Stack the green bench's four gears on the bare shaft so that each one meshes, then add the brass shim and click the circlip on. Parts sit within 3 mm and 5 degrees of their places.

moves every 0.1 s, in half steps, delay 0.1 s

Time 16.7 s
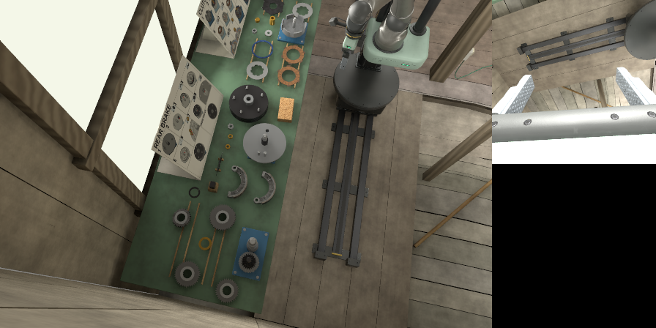C569 R598832491503600492539506592110e656800558

hold
R500496500
R500486500e500486500
R500472500e500468500
R500460500e500458500
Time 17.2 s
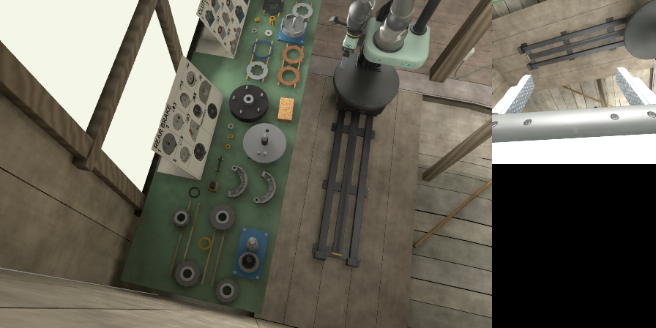C569 R598830491503600493539506592110e656799558

R500452500e498460499
R500450500e497462497
R500454500e500462498
R502460500e500460500
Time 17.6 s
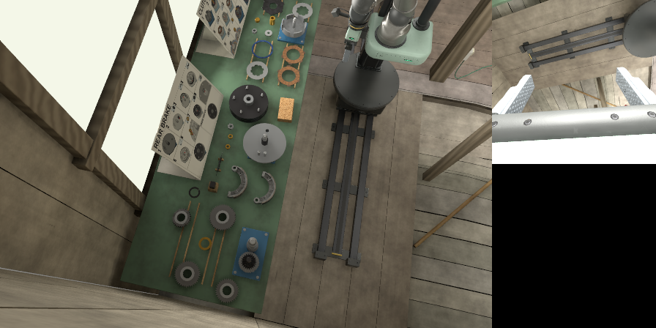C569 R598818491503600492539506592110e656790557

R500462500e500460500
R500462500e500460500
R500464500e500460500
R500462500e500460500
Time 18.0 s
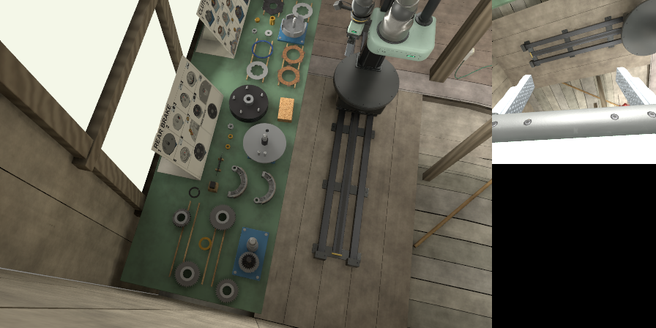C569 R598810491503600493539506592110e656781557

R500460500e500460500
R500460500e500460500
R500466500e500460502
R500476500e503460503
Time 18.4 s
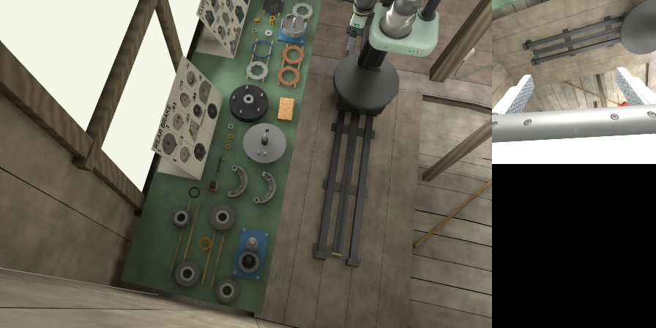C569 R598801491503600492539506592110e656772557

R500488500e503476503
hold
hold
hold
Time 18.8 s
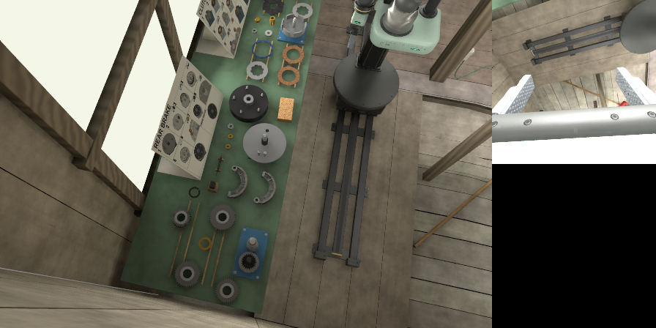C569 R598799491503600493539506592110e656767558

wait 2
B502500500
B506500500
B511500500
B516500500
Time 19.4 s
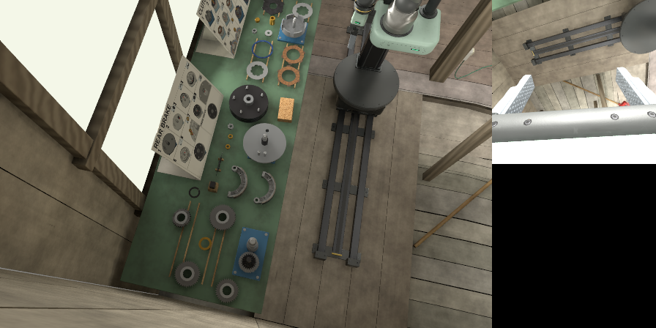C569 R598799490503600492539506592110e656767557

B521500499
B526500499
B531500499
B536500499
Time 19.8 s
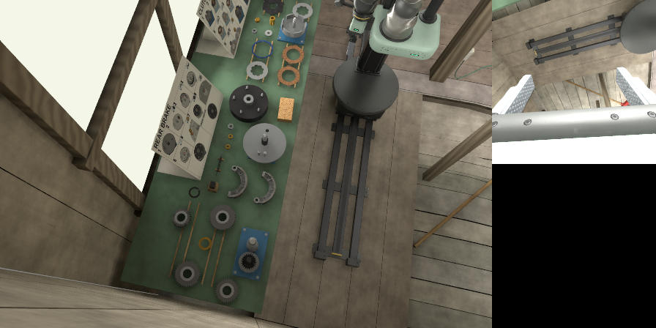C569 R595799482503600492540506592110e654767548

B540500499
B543500499
B547501499
B551501499
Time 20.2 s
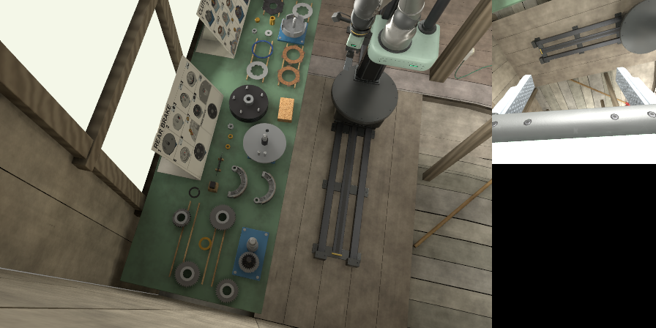C569 R591799465503600492540506592110e650767531

B555500499
B558500499
B561500498
B563501498
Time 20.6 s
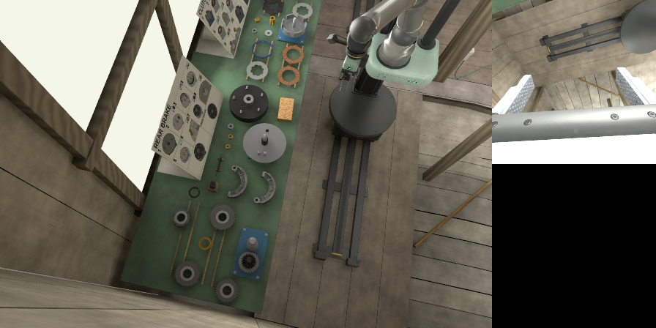C569 R587799445503600492540506591110e645767507

B565501499
B567500499
B570501498
B571502498
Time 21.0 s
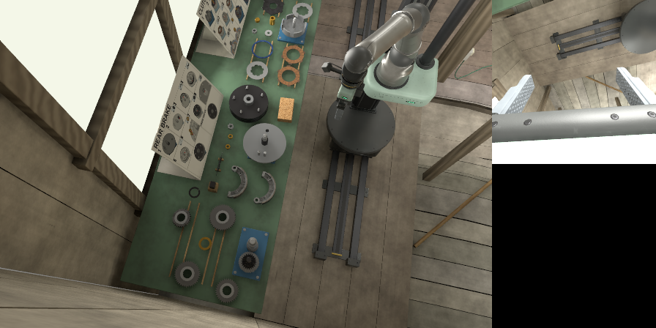C569 R580799417503600492541506591110e638767479

B572501498
B572501498
B573501498
B573501499
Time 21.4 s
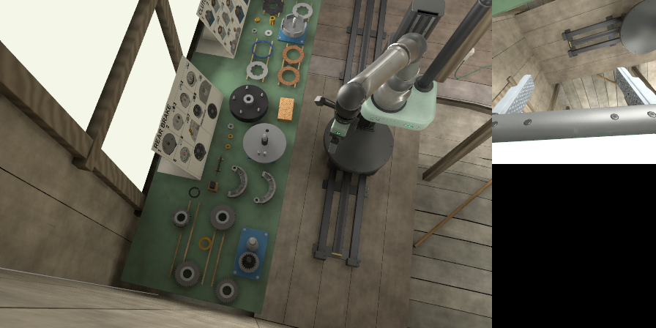C569 R572799382503600492541506591110e631767448

B572502499
B571502498
B570502498
B569502498
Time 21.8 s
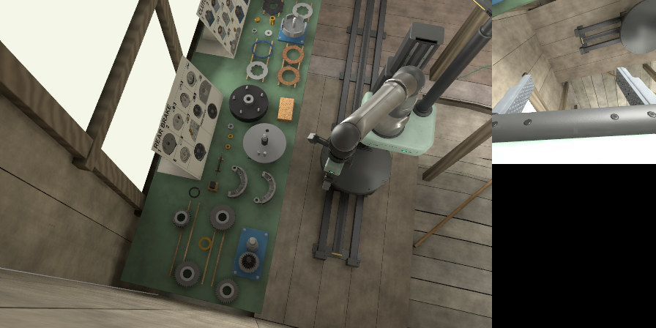C569 R565799355503600492542506591110e624767416

B567501498
B565501499
B563502499
B561502499
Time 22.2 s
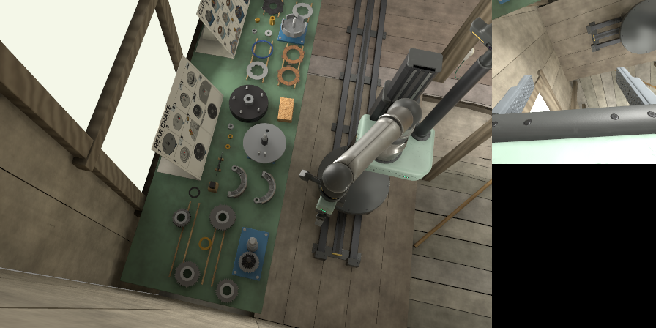C569 R557799322503600492542506591110e617767387

B557502498
B554502498
B550502499
B547502499
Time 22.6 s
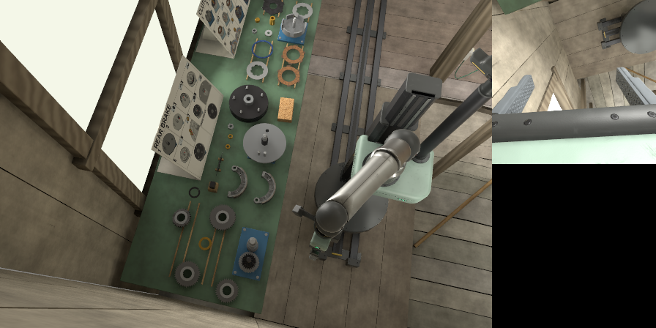C569 R551799297503600492543506590110e612767361

B543501499
B538501499
B534502499
B530501499
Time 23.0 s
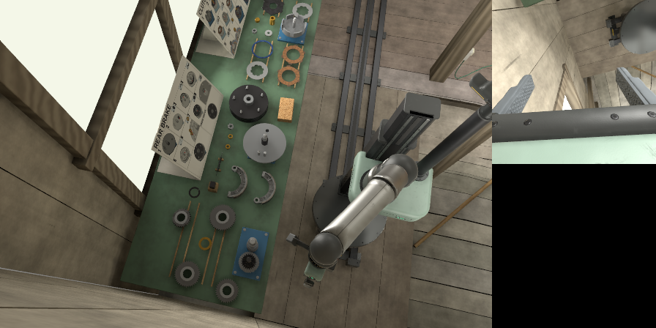C569 R547799280503600492543506590110e608767342

B525501500
B520501500
B515500500
B510500499
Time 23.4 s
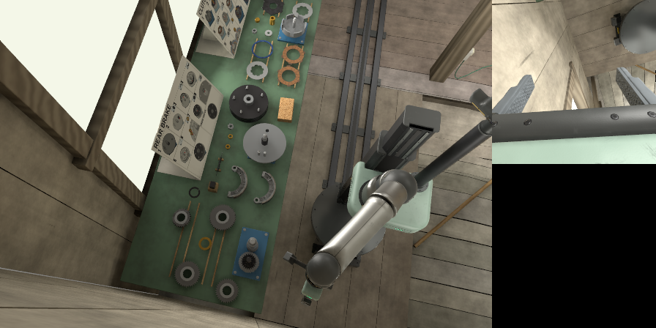C569 R545799267503600492543506590110e605767331

B505500500
hold
hold
hold
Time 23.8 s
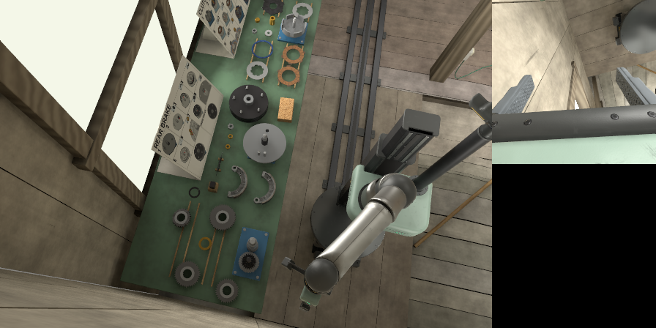C569 R543799264503600492543506590110e604767328

hold
R481512513500498502500
R457524527501494506485
R438534541502492508500
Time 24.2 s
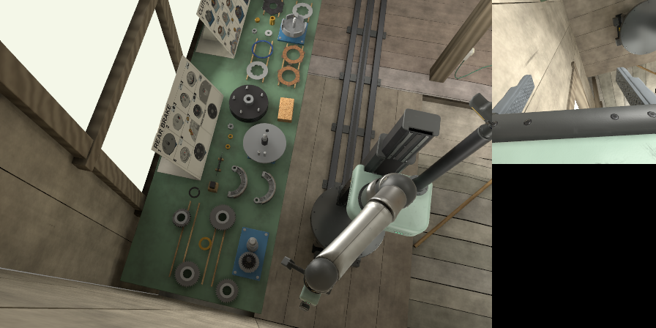C569 R542800265502600493542506590110e604767329

R428542549502490510500
R419546554503490512500
R419546554503490512500
R419546554503490512500
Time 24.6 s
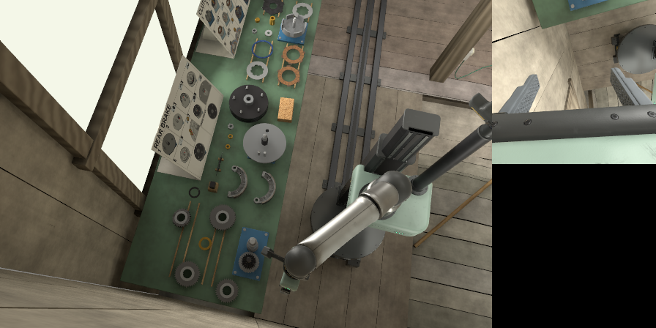C569 R526809276496600494535507593095e601767331

R417546554503490514500
R419548554503490514500
R420546551503490512500
R419546554503490512500
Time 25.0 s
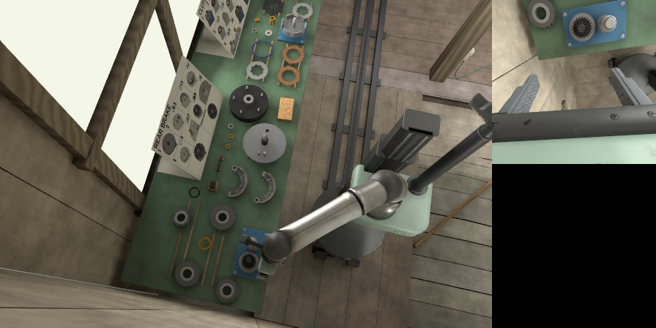C569 R508819288487599496527507596095e595769333

R417546554503490512500
R419546554503490512500
R418546552503490512500
R418546552503490514500
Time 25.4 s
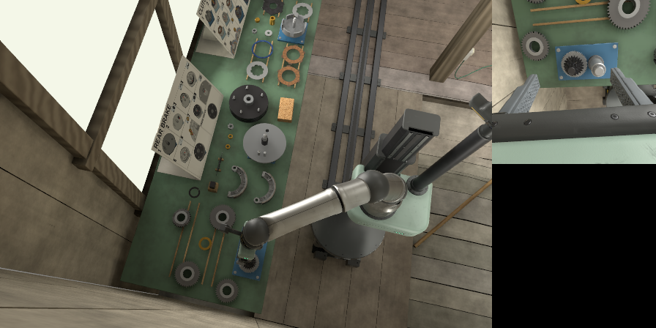C569 R490830300479598497519507598095e587773334

R418546552503490514500
R419546554503490512500
R419546554503490512500
R420544551503490512500
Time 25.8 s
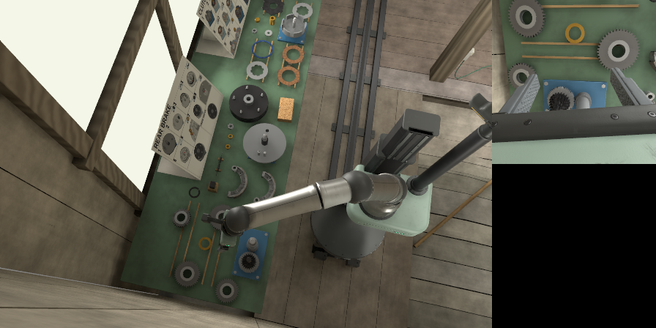C569 R472840312471596498510505599095e576779336

R420544551503490512500
R418546552503490512500
R418546552503490514500
R420546551503490514500
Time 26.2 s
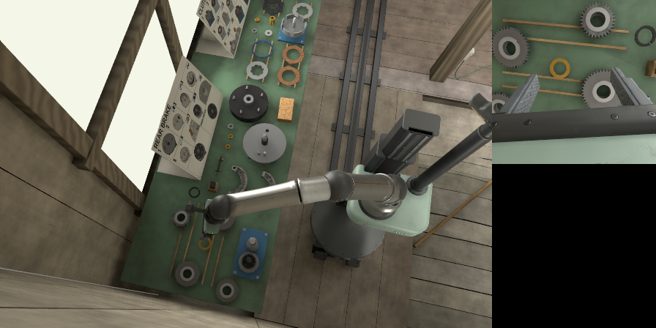C569 R454850324464593497502503600095e564789340

R420546551503490512500
R425546546502490510500
R438544539501492510500
R461536526500496508500
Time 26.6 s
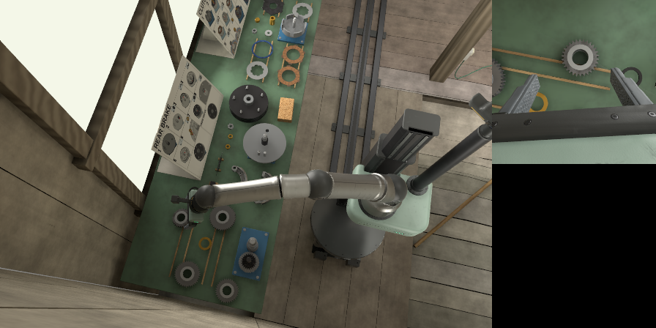C569 R436861336456590497493501600095e552803345

R482526511501498504500
R494514501
R498506500
hold
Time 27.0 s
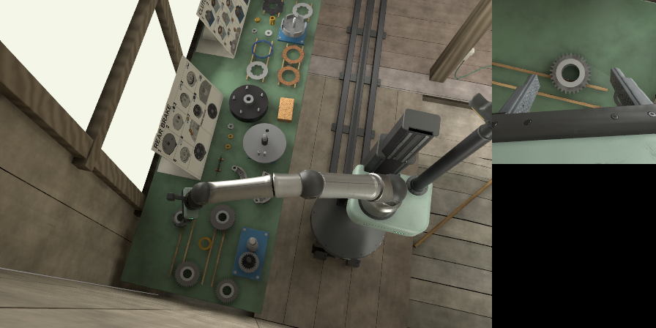C569 R431867339453588496491500600095e548809348

hold
R497518495498496499500
R492538492497492495500
R489554490496490491500
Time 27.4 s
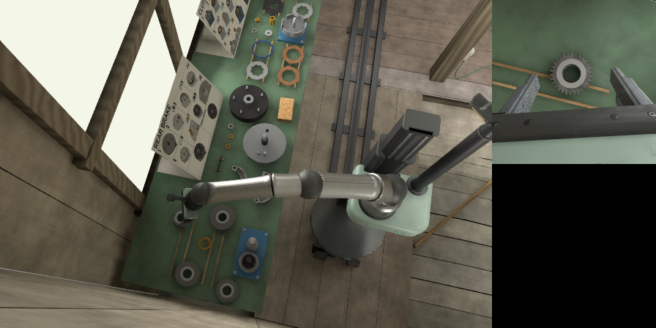C569 R431868339454588495490501599095e548810348

R489556490494488491500
R492548492497490495500
R495536495498494499500
R501528496
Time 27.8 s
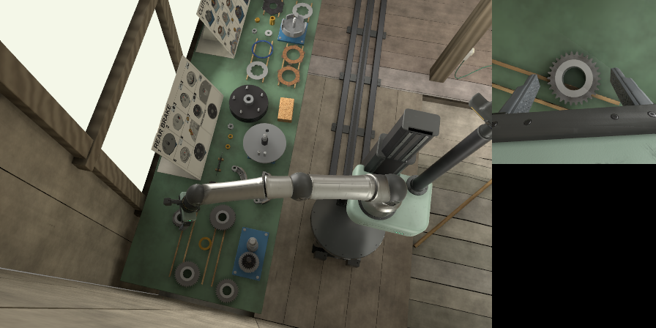C569 R428880337460591489482505598095e542823350

R502526501
R502512500
R500504500
hold
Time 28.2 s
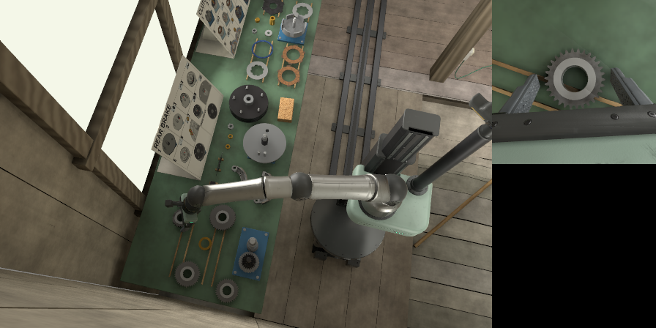C569 R429885337460591487481505598095e542823350

hold
R500500500500500498460
R500500500500500498460
R500500500500500500460
R500500500500500500490
